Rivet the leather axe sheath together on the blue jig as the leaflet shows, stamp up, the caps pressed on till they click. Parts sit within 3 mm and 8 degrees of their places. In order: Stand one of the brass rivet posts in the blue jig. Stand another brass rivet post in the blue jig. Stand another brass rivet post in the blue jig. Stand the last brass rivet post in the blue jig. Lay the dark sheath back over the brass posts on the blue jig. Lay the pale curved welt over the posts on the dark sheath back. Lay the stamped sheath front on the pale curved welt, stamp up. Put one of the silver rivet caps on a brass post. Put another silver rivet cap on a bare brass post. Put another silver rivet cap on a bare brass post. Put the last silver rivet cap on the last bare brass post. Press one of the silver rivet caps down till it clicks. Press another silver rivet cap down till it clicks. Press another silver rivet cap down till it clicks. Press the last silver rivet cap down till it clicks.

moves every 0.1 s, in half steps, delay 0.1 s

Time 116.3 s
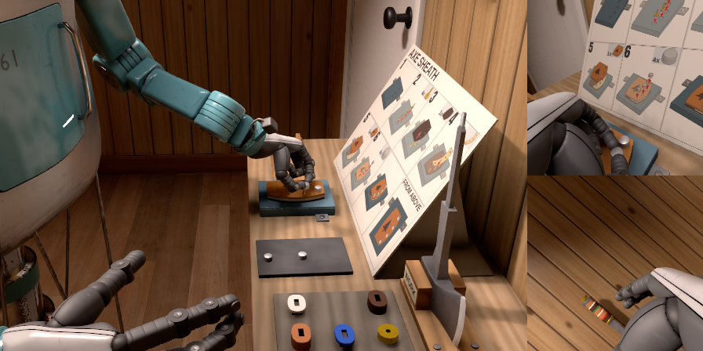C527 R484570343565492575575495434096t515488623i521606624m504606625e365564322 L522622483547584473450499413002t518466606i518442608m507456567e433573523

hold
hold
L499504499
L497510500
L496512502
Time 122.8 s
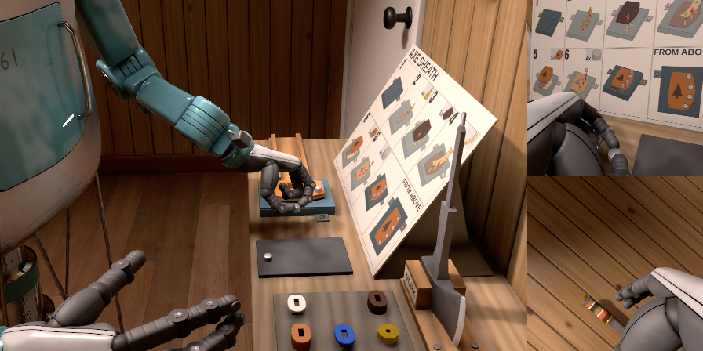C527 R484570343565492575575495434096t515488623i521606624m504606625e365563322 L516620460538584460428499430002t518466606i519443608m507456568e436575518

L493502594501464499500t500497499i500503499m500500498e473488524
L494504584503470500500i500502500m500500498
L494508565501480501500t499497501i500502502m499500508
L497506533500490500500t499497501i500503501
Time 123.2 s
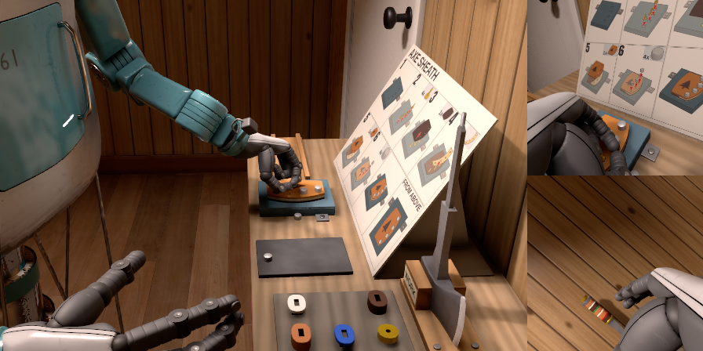C527 R484570343565492575575495434096t515488623i521606624m504606625e365564322 L515620481546584471448500415000t518463605i519447607m507456567e429572525

Lt500497501i500502501
Lt500496500
L501500499501502501500t500503500i499494500
L503498497506508508500t500509500i499489500
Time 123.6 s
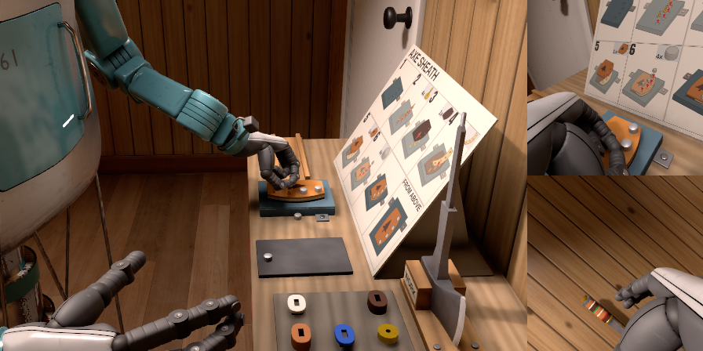C527 R484570343565492575575495434096t515488623i521606624m504606625e365564322 L515621482546584472448500414000t517460607i519447608m506456574e429572525

L504496493511516518500t500511501i499488499
L508492488518526528500
L509492484527532533500t500504500
L510494480531534534500
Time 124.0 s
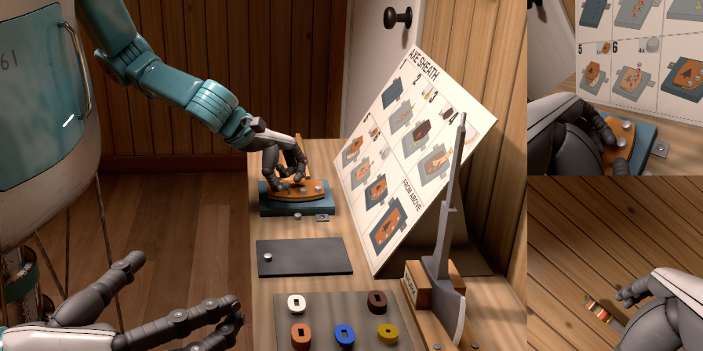C527 R484570343565492575575495434096t515488623i521606624m504606625e365564322 L515620480530592476437500422010t517470607i518435607m506456574e434571526

L510500480532534533500
L509504481534534531500
L508506480535534530500
L508508480538534527500
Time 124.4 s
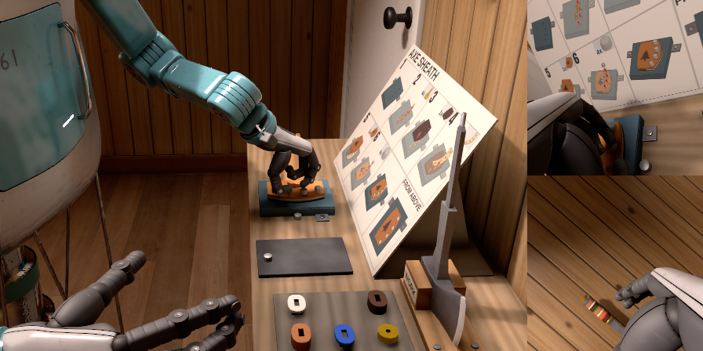C527 R484570343565492575575495434096t515488623i521606624m504606625e365564322 L516621477504600496420500440011t517471607i518435607m506456574e447570522

L506510479541534524500e554496465
L503512481540534521500
L505512483542534520500
L502514483543534515500
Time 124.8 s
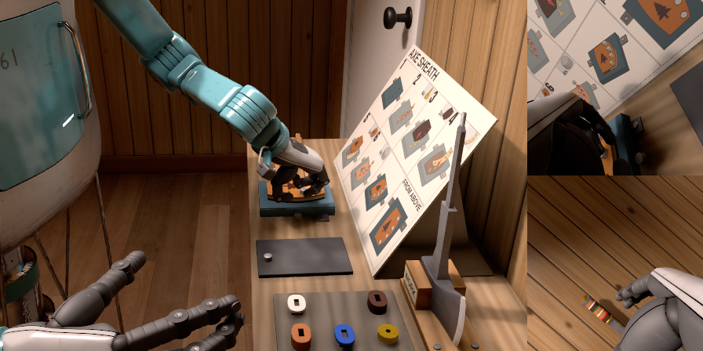C527 R484570343565492575575495434096t515488623i521606624m504606625e365563322 L517623474489595531406500465011t517471607i518435607m506456574e460570512

L502516483543534512500
L501516484544534511500
L501516484541532508500
L499514486533526503500
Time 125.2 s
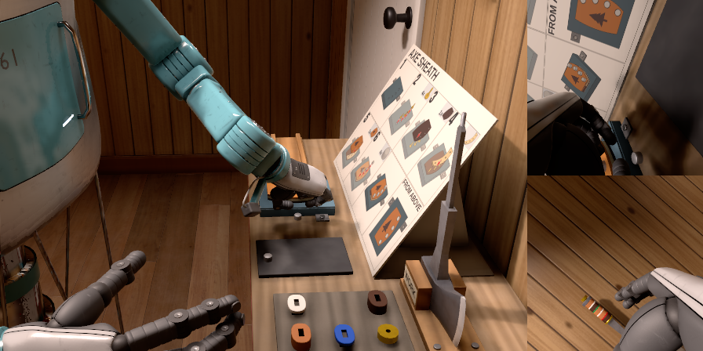C527 R484570343565492575575495434096t515488623i521606624m504606625e365564322 L518626471493579561401500489011t517471607i518435607m506456574e465571503

L500508492521518501500
L499504499510508501500
hold
hold
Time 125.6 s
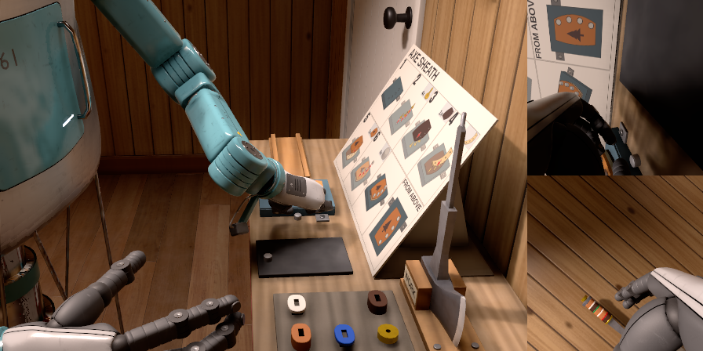C527 R484570343565492575575495434096t515488623i521606624m504606625e365563322 L518627471498572569400500497011t517471607i518435607m506456574e466571501

L499508504
L499516513
L498524520
L498526523
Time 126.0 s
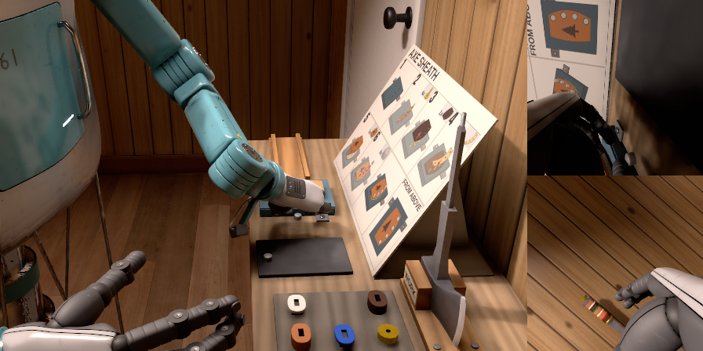C527 R484570343565492575575495434096t515488623i521606624m504606625e365563322 L518629472498572569400500497011t517471607i518435607m506456574e465571502

L498522523
L498516520
L498510511
hold
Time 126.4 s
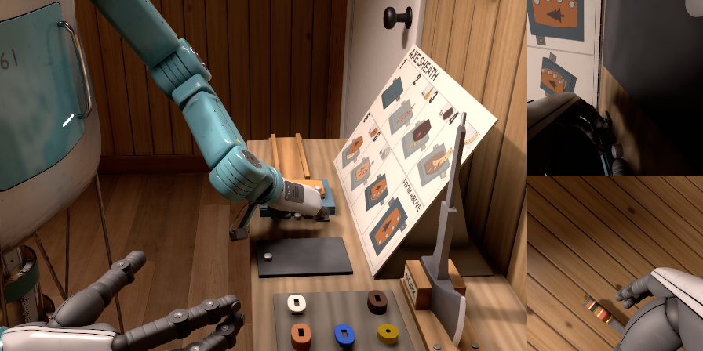C527 R484570343565492575575495434096t515488623i521606624m504606625e365563322 L517633477498572569400500497011t517471606i518435607m506456574e463571504

hold
Lt501498500i500502500
Lt501495500i500504500
hold
Li500504500
Li500504500
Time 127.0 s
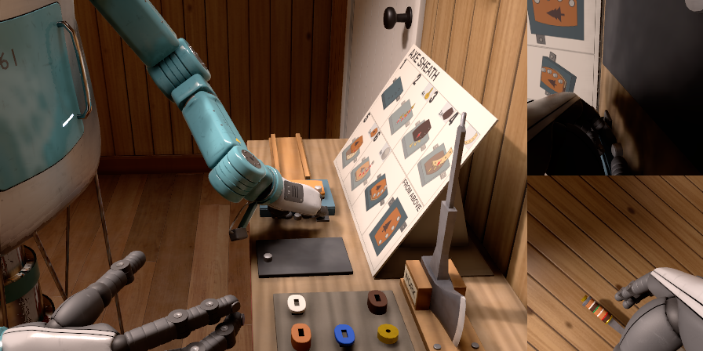C527 R484570343565492575575495434096t515488623i521606624m504606625e365563322 L517633477498572569400500497006t517468606i518437607m506456574e463571504

Li500504500
Lt500498500i500505500
L499504501t500499500i500502500
L499504501501500501500t500500499i500501499m500500499
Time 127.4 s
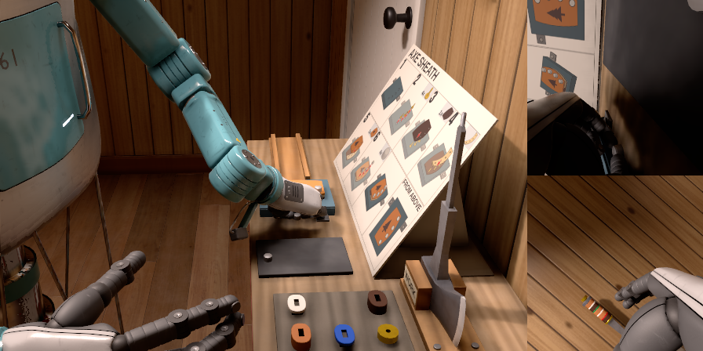C527 R484570343565491575575495434096t515488623i521606624m504606625e365563322 L517633477498572569400500497003t517466606i518440608m506456574e463571504

Lt501499499i501502499m500500497
hold
Lt501498499i501503499m500500497
Lm500500497
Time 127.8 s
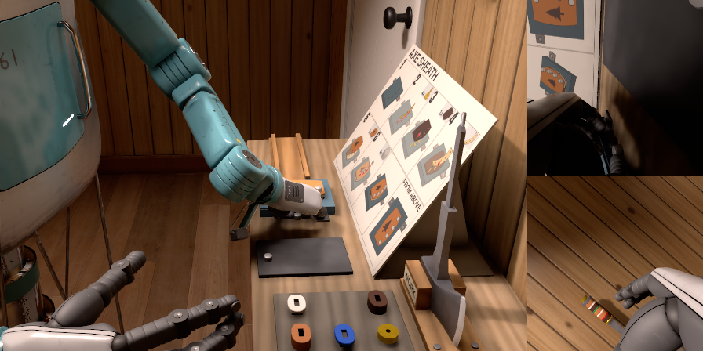C527 R484570343565491575575495434096t515488623i521606624m504606625e365563322 L517633477498572569400500497002t518466605i519441607m506456571e463571504

Lm500500497
L499500499i500503500m500500497
L498490496t500498500m500500497
L500476494m500500497
L500460494500508500500e511486521
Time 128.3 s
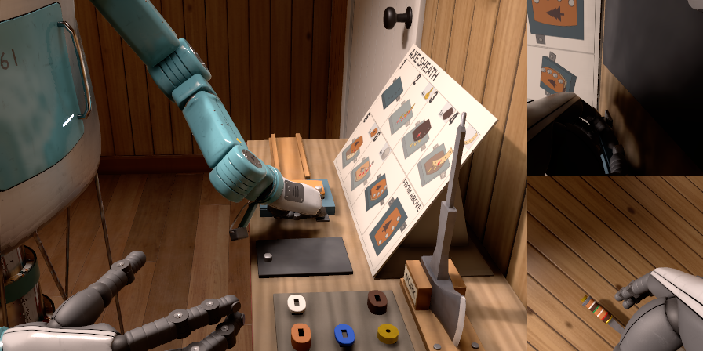C527 R484570343565492575575495434096t515488623i521606624m504606625e365564322 L517632477498572569400500497002t518466605i519441607m506456567e463571504

L497452497500518500500i500501499
L494456500500534500500m500500501
L494466503500550500500m500500502
L493476510500558500500i500502499
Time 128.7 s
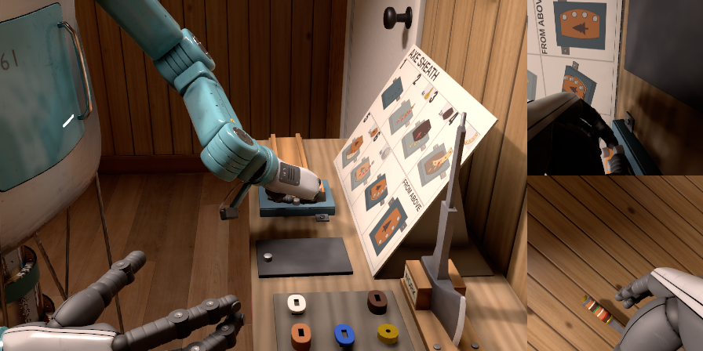C527 R484570343565491575575495434096t515488623i521606624m504606625e365564322 L517622476511572568401500515002t518466606i518441607m506456566e464566515

L492482517500558500500
L491490522500558500500
L491496524500558500500i500503499
L493500526500558500500t500497499m500500499
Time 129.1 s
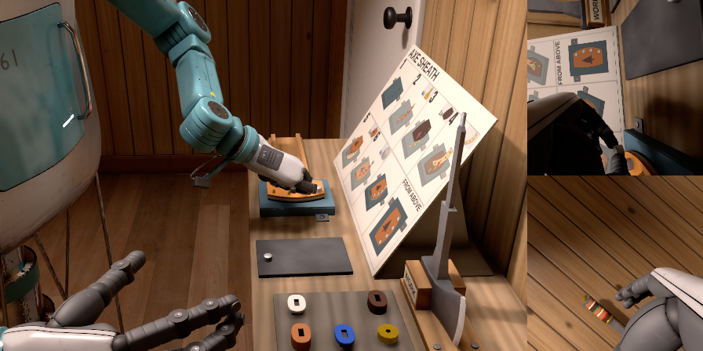C527 R484570343565491575575495434096t515488623i521606624m504606625e365564322 L516619479535572560414500551002t518466606i518441607m506456567e461557529

L493504529500556500500
L492510523499546501500m500499498e488444543
L495514514499534501500i501503499
L499510507499518501500t500498499i500502499
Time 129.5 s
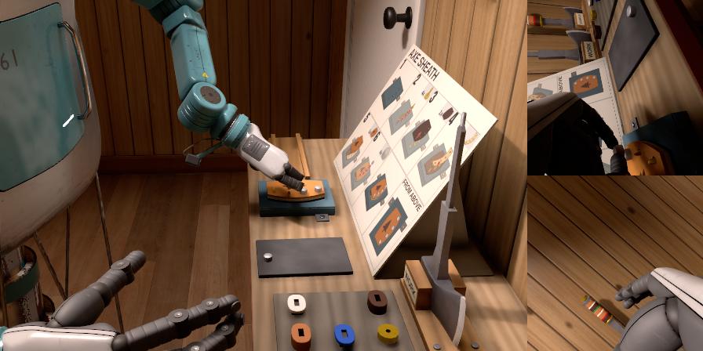C527 R484570343565492575575495434096t515488623i521606624m504606625e365564322 L515620483555572542440500580002t517465606i518441608m506456566e457544541

L500504503500506500500m500500501
Lm500501502
hold
hold
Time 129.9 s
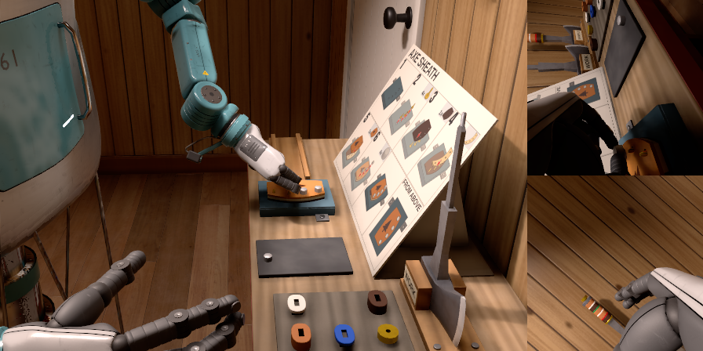C527 R484570343565492575575495434096t515488623i521606624m504606625e365564322 L515621484559572537447500585002t517465606i518441608m506456567e457542543

L501504501
L500508503
L499508501
L500506500
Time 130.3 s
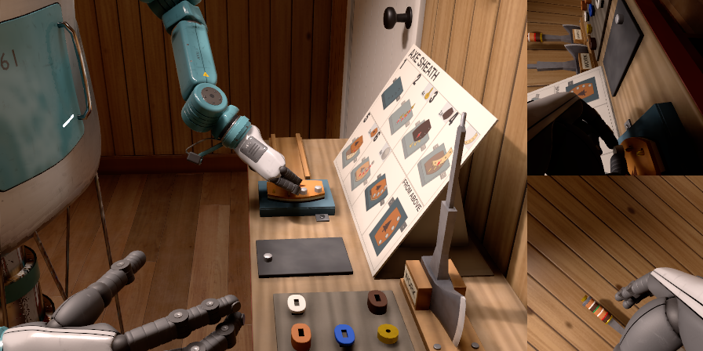C527 R484570343565492575575495434096t515488623i521606624m504606625e365564322 L516622484559572537447500585001t517465606i518441608m506456567e457542543

L501506499
L500506500
L500506500
L500506500
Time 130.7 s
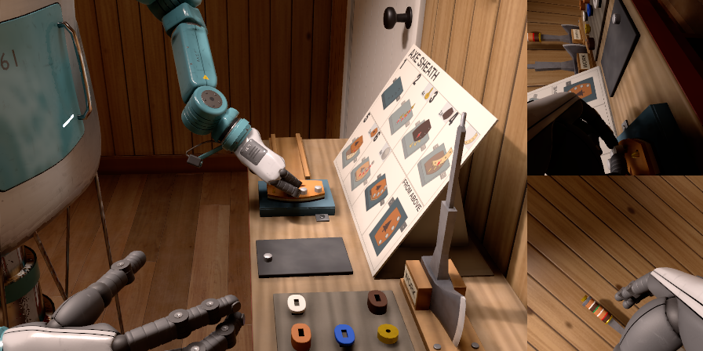C527 R484570343565492575575495434096t515488623i521606624m504606625e365564322 L516623484559572537447500585001t517465606i518441608m506456567e457543542

hold
hold
hold
Lt500499500i500501500
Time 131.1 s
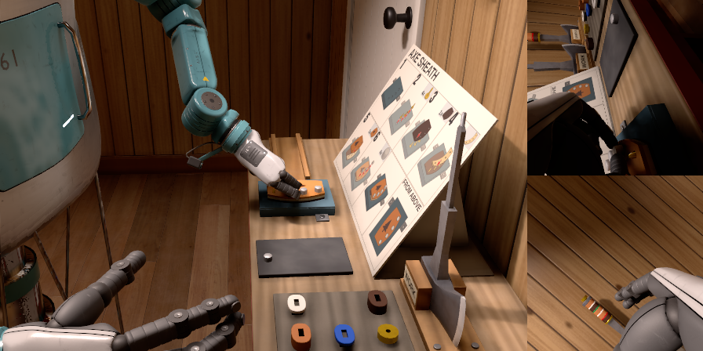C527 R484570343565492575575495434096t515488623i521606624m504606625e365564322 L516624484559572537447500585002t517465606i518441608m506456567e457544542

L500498500t501500500i500501500
Lt500501500i500499500
L500496500t500502500i500498500
L500486500t500503500i500497499
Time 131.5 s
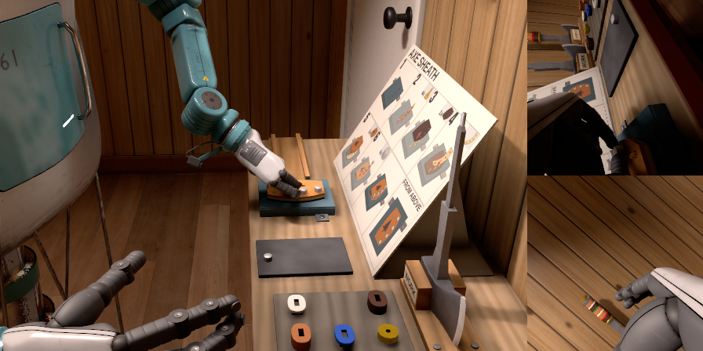C527 R484570343565492575575495434096t515488623i521606624m504606625e365564322 L515624484559572537447500585004t518467606i518440608m506456567e457543542

L498476496499498501500t500503500i500497500
L495470479492486509500t499505501i499495500m500500503
L490470464485470519500t500504500m500500505
L485480457480460525500i499497500m500500505
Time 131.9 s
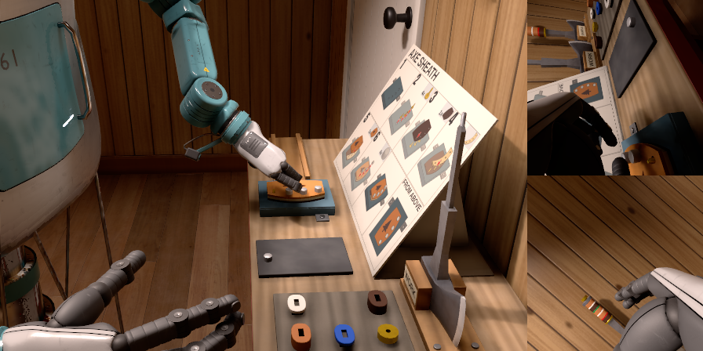C527 R484570343565492575575495434096t515488623i521606624m504606625e365564322 L515619482553576538441501581010t517471607i518436608m506456569e457542543

L485490457477456525500m500500504
L487496461473454524500
L489498465471454522500e516522474
L489498468470454518500m500500501e512520478
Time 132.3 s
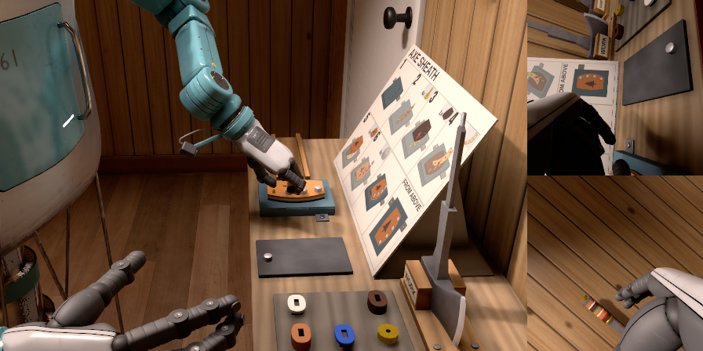C527 R484570343565492575575495434096t515488623i521606624m504606625e365564322 L511617473525590535418500557012t517472606i517434608m506457573e461547537

L490498469468454517500
L488500472465454514500
L489498474465454511500
L488498475465452506500
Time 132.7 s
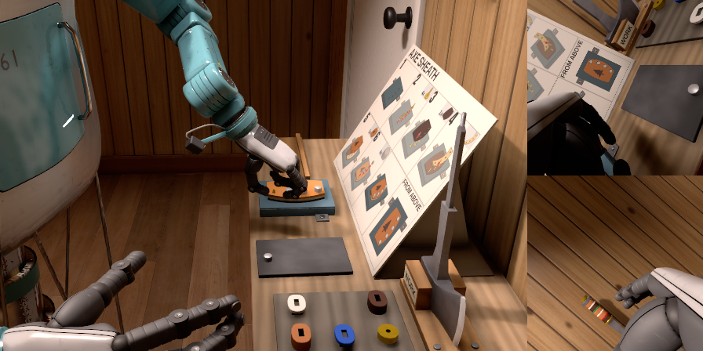C527 R484570343565492575575495434096t515488623i521606624m504606625e365564322 L507617465503599514403500522012t518472606i517433608m506457574e461553533

L486500474465452503500
L486502474463454502500
L486502474463454499500
L482504472464454494500e471530487
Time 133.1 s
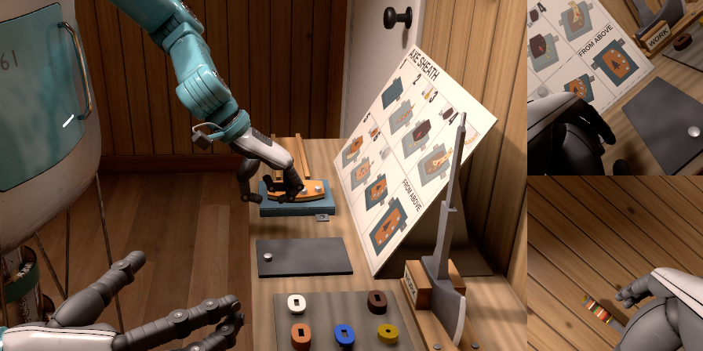C527 R484570343565492575575495434096t515488623i521606624m504606625e365564322 L504617459500600491400500492012t518472606i517433608m506457574e458557531

L480508471466454490500e467534483
L480516471466454487500
L480524471467454486500
L480530471470456486500
